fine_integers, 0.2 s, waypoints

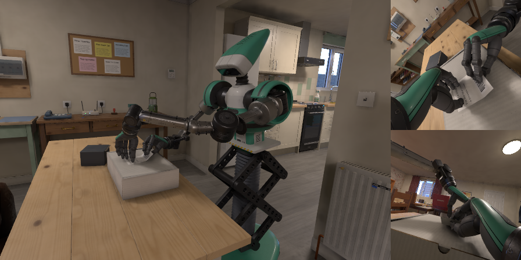R 548 -11 904, 66 59 -47, 60 -4 80, 0, tips 15 41 124, 23 51 126, 7 52 124, -10 43 56, -22 42 51. L 622 -7 896, 0 -1 -100, -5 100 -1, 31, tips 15 -24 125, 21 -70 125, 4 -70 126, -13 -70 122, -28 -73 109. Base. Camera 807 875 1205, -47 -86 -21, -88 48 3
54825,-1105,90386,15177,20267,15011,0,1548,4060,12356,2332,5148,12562,673,5184,12393,-1036,4300,5601,-2197,4164,5076,62240,-713,89646,-816,31362,-146,3084,1494,-2384,12469,2136,-6962,12533,401,-6973,12558,-1263,-7037,12160,-2752,-7274,10925,0,0,0

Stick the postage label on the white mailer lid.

54823,-1104,90383,15178,20266,15002,0,1742,5165,11954,2191,4572,12349,614,4660,12114,-1073,4250,5571,-2124,4085,5154,62164,-717,89309,-816,31362,-143,3031,1520,-2402,12462,2132,-6959,12561,402,-6979,12555,-1260,-7043,12157,-2798,-7228,10954,0,5,-2
